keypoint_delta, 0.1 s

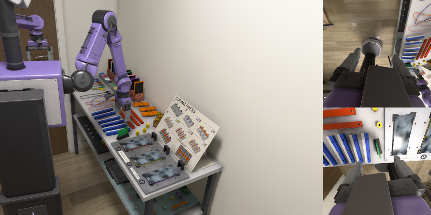R -155 780 1303, 0 100 0, 61 0 -79, 94. L -644 549 1445, 0 100 0, 95 0 32, 94. Base. Camera 923, 4 48 88, 100 -9 0

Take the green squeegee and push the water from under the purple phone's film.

R501512500524500467476500532 L500500500 B500500500
